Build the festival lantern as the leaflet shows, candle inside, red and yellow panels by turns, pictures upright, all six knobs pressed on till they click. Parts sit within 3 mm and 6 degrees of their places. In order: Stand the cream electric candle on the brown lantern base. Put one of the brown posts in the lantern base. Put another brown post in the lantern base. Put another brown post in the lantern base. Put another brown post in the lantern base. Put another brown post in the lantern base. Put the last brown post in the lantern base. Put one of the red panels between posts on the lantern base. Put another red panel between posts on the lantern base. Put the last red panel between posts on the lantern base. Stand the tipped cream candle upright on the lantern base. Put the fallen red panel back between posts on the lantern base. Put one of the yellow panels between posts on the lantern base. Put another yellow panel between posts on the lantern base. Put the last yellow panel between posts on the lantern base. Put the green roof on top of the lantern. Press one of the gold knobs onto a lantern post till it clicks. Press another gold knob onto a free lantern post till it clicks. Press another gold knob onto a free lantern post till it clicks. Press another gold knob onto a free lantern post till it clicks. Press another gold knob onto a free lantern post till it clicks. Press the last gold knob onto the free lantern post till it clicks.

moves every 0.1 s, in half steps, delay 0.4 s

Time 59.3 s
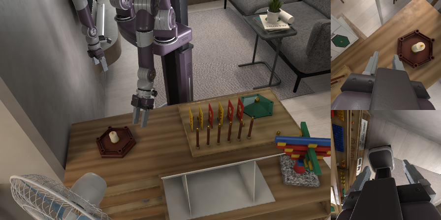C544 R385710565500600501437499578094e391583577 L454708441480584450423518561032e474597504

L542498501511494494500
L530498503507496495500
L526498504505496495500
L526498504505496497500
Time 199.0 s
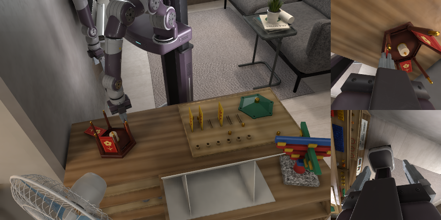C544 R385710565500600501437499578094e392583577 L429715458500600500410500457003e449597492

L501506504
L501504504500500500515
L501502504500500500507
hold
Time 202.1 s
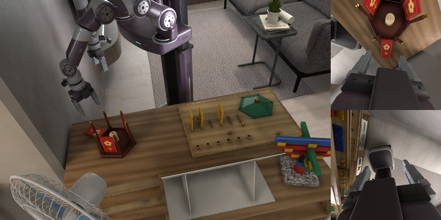C544 R385709565500600501437499578094e392583577 L388704468512599492440500420080e426603507

L501590506
L505570505
L505548505
L504526503
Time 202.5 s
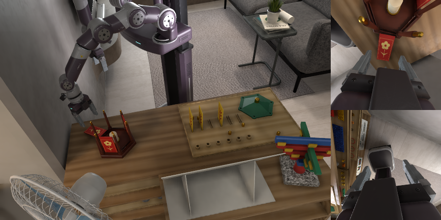C544 R385709565500600501437499578094e392583577 L381728470515599492447501415080e418628506

L503512505
hold
L505500505
L505498505500500500500
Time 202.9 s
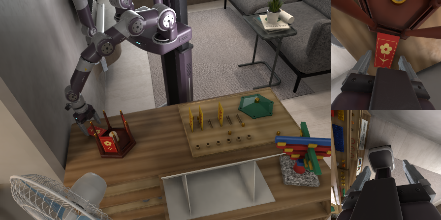C544 R385709565500600501437499578094e392583577 L381741470514599491447500415080e418639506

hold
hold
L507504505
L509510508500498498500
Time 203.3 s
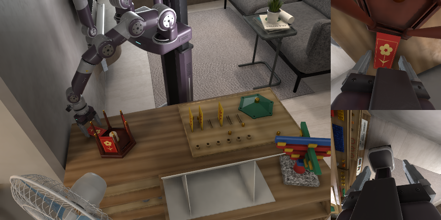C544 R385709565500600501437499578094e392583577 L381742470514599491447500415080e418640507

L507514507
L505514507
L505510505
L505508505
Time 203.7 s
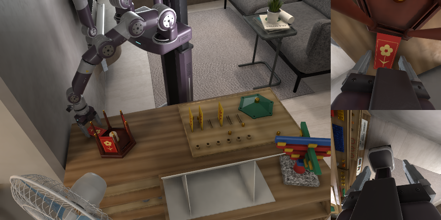C544 R385709565500600501437499578094e392583577 L382743471514599492447501415080e419641506

hold
hold
L505498507498500500460
L505498507498500500460
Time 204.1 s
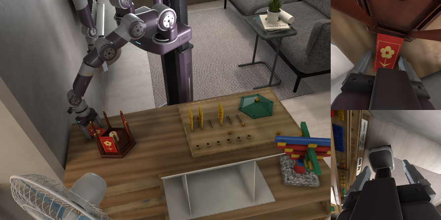C544 R385709565500600501437499578094e392583577 L382746471515599492448501415080e419644507

L503498505500500502460
L504498503500500500490
L505498505500500500490
L505498505500500500490
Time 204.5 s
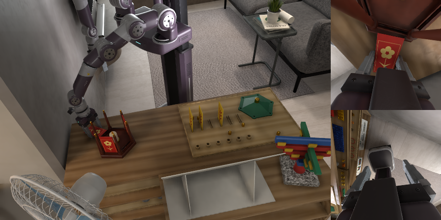C544 R385709565500600501437499578094e392583577 L382747471515599491448501415060e419644507

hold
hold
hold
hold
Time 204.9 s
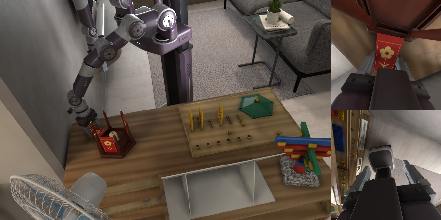C544 R385709565500600501437499578094e392583577 L382747471515599492447501415060e419644507

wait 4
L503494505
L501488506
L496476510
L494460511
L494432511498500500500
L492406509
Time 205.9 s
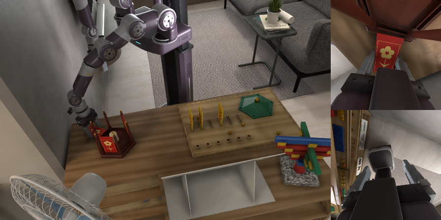C544 R385710565500600501437499578094e392583577 L381746471515599492448501415060e419643507

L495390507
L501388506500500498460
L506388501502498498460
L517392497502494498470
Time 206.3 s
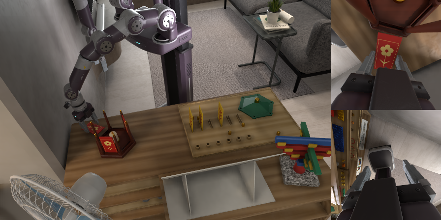C544 R385710565500600501437499578094e392583577 L379735472514599491447499415061e418635508

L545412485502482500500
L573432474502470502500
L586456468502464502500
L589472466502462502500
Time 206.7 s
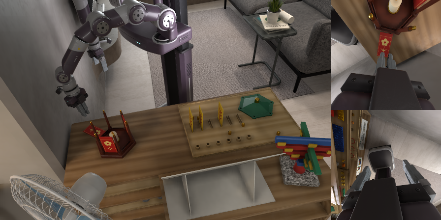C544 R385710565500600501437499578094e392583577 L379711472514599491448500415000e419615509

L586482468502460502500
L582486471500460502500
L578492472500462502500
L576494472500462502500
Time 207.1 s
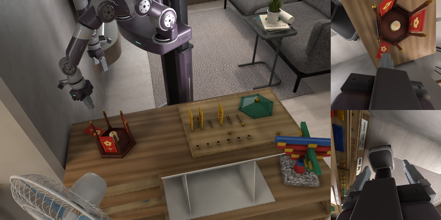C544 R385709565500600501437499578094e392583577 L394698465512599495468499405000e429598506

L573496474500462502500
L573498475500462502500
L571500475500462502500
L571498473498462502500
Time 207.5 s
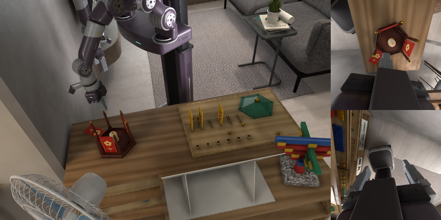C544 R385710565500600501437499578094e392583577 L411695458510599499496500400000e440592501

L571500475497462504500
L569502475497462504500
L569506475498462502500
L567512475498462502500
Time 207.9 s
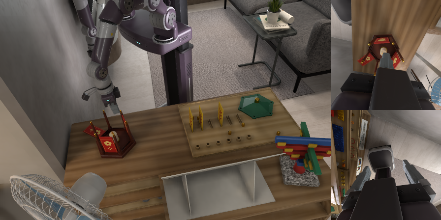C544 R385710565500600501437499578094e392583577 L429695450507600502529500404000e452588495

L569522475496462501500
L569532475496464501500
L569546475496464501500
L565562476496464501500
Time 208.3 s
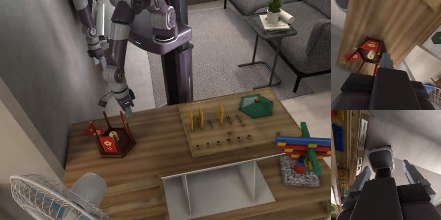C544 R385709565500600501437499578094e392583577 L444697444504600503555500416000e461588491

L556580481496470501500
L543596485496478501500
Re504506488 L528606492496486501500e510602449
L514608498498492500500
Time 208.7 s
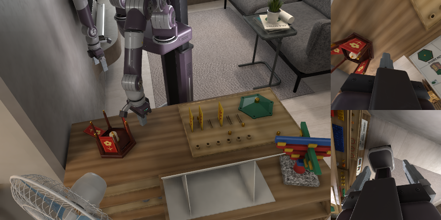C544 R385709565500600501437499578094e392583577 L457704438502600502574500432000e467592486

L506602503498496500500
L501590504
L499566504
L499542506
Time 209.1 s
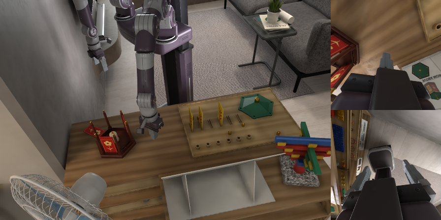C544 R385709565500600501437499578094e392583577 L465726434501600501583500445000e472607477

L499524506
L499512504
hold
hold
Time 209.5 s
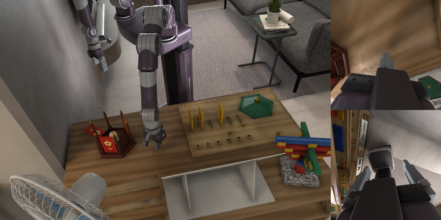C544 R385709565500600501437499578094e392583577 L466744434501600501584500446000e472626473

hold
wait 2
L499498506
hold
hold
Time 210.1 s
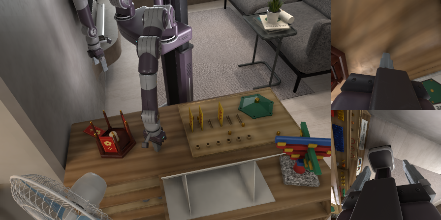C544 R385709565500600501437499578094e392583577 L466745434501600500584499445000e472627473

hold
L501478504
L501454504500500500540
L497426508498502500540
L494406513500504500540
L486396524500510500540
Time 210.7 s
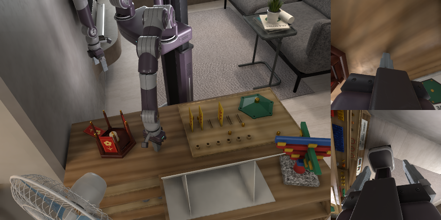C544 R385710565500600501437499578094e392583577 L465745434501600500584499445000e472625473

L478398535500516500538
L466408545502524500500
L458418556502530498500
L449430563502534498500
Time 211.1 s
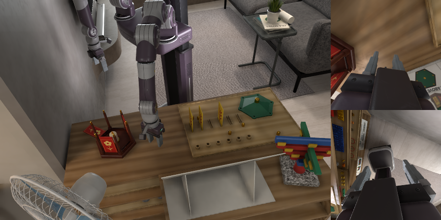C544 R385710565500600501437499578094e392583577 L465731435501600499583499444042e472613476

L441440565502536500500
L439456563504538501500
L438466559504538501500
L434474554502538500500
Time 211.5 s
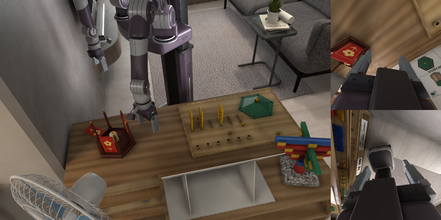C544 R385710565500600501437499578094e392583577 L458711444501600498573498431080e468594485

L431480549502538500500
L430486545502538500500
L428488541502538502500
L427490537502538502500
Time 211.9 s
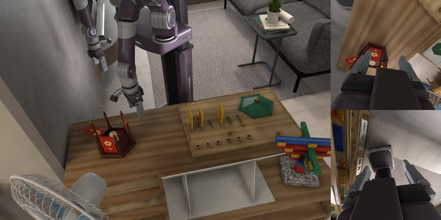C544 R385710565500600501437499578094e392583577 L443699458501600499548499412080e459582498

L423494534500540500500
L422496530500540500500
L421498524502538502500
L418504519502538502500
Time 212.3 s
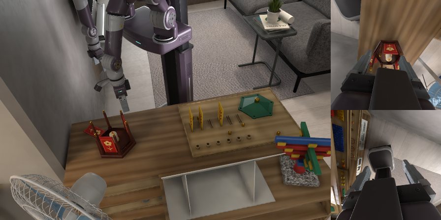C544 R385709565500600501437499578094e392583577 L428696467500600500522500402080e451581504

L417508515500538502500
L415516510500538502500
L412528508500538502500
L414546504500536500500
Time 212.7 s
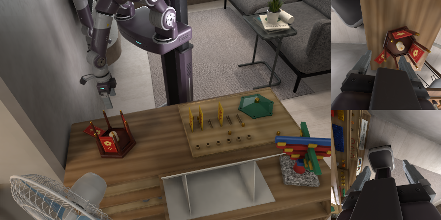C544 R385709565500600501437499578094e392583577 L414695472501600500496500400080e445583507

L419562499500534502500
L436582498500528502500
L456598499500520502500
L475606502
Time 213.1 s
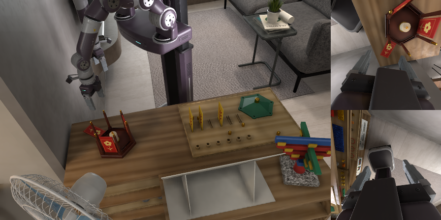C544 R385709565500600501437499578094e392583577 L393700474500600500465500406080e431595507

L491608505499504504500
L499604506
L503592505
L503570505498500502500
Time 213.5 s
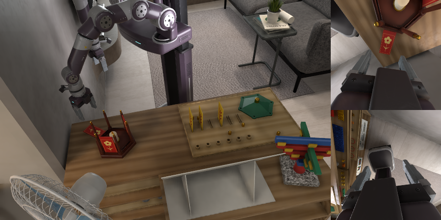C544 R385709565500600501437499578094e392583577 L381716473501600501450501414080e424611505

L502544502
L501524504
L503512505
hold
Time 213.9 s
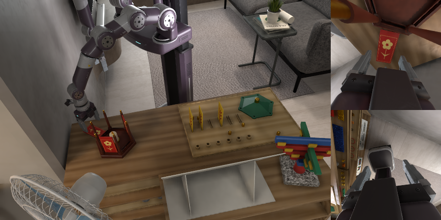C544 R385709565500600501437499578094e392583577 L380739473500600501448501414080e421633503

hold
hold
hold
L503512505498502500500
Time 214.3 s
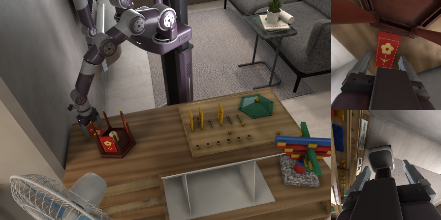C544 R385709565500600501437499578094e392583577 L380744473500600500448500414080e421636503

L504522503
L503522505
L503514505
L503506505
hold
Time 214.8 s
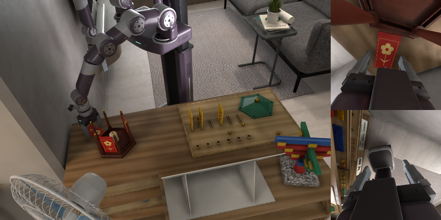C544 R385709565500600501437499578094e392583577 L380746473500600500447500415080e421639504

hold
L503502505
L503498505
hold
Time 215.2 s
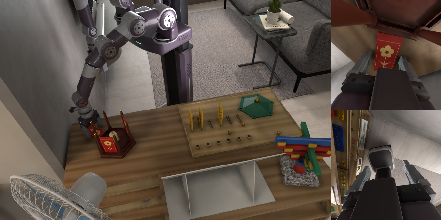C544 R385709566500600501437499578094e392583577 L380748473500600500447500415080e421641503

hold
hold
L503498505500500500460
L503498505500500500460
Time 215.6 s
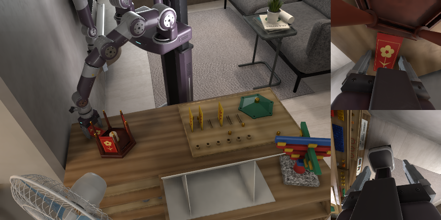C544 R385710565500600501437499578094e392583577 L380748473500600500447500415080e421640504

L503498505500500500460
L503498505500500500490
L503498505498500500490
L503498505498500500490
hold
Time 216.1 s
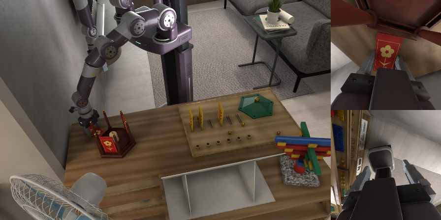C544 R385709565500600501437499578094e392583577 L380748473500600500447500415060e421640504

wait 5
L504498503
hold
hold
hold
L497492508
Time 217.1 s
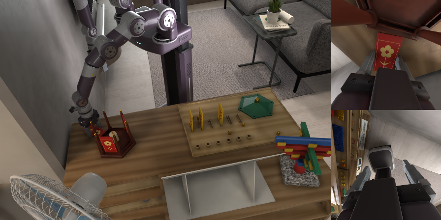C544 R385709565500600501437499578094e392583577 L380748473500600500447500415060e421640504

L492484511
L492472511
L494462509
L497454508
L499456506
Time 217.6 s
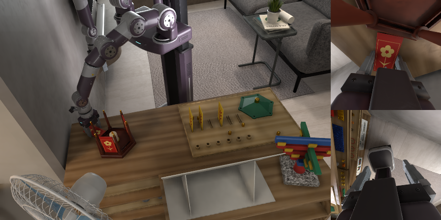C544 R385709565500600501437499578094e392583577 L379747473500600500447500415060e420639504

L501472504
hold
hold
hold
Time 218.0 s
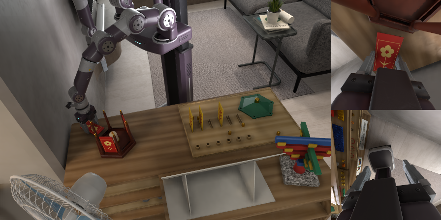C544 R385710565500600501437499578094e392583577 L378739474500600499447499415060e420631505

L501480504
L501456504
L501428504
L503408505
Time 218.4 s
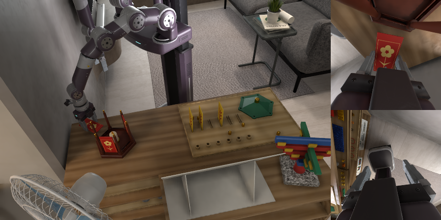C544 R385710565500600501437499578094e392583577 L378737474500600500447500415060e420630505

L503394505
L507392507500498498500
L530404517500490498500
L554420527502482498500
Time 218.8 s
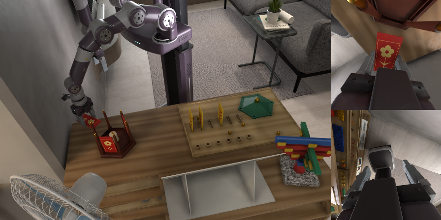C544 R385710565500600501437499578094e392583577 L378725474499600499447499415060e421622505

L577440537502474498500
L593460540500468498500
L599478537500466498500
L602488533502464498500
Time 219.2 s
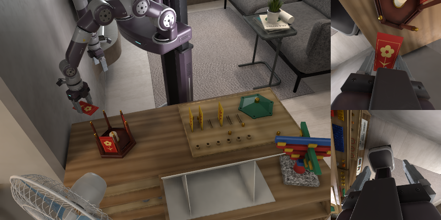C544 R385710565500600501437499578094e392583577 L384702477499600499453499412060e428597509

L599496524502462498500
L595500516501462496500
L590504507501462496500
L587508498500462498500
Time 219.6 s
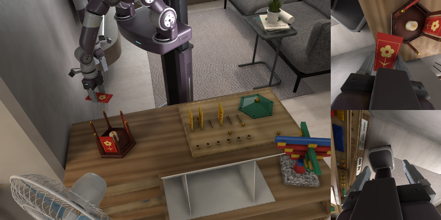C544 R385709565500600501437499578094e392583577 L401696483499600499473499404060e437585513

L583510489500462498500
L580510483500462498500
L577510474498462498500
L573510465498462500500
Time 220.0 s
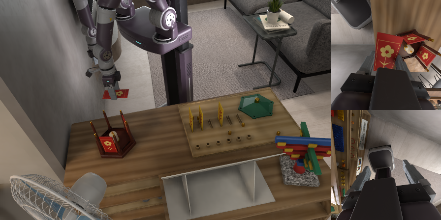C544 R385710565500600501437499578094e392583577 L421696484499600500501500400060e447579513

L568510456498464498500
L565510448500462498500
L561512439498462498500
L558514430498462498500
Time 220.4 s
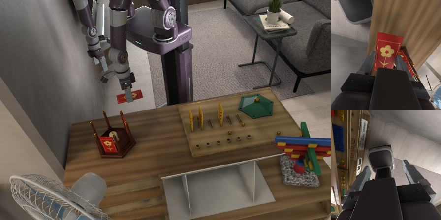C544 R385709565500600501437499578094e392583577 L438698479499600500529500404060e456578508

L553520422498462498500
L548528415498464500500
L543538412498466500500
L538548415498468500500
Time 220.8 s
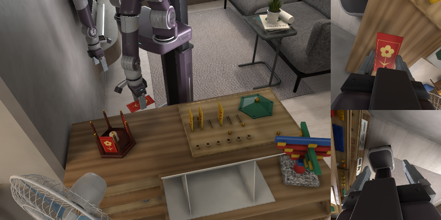C544 R385709565500600501437499578094e392583577 L451701466500600501554501416060e464580501

L531564424496472497500
L523578437496478497500
L515592460496486499500
L509600481496492501500
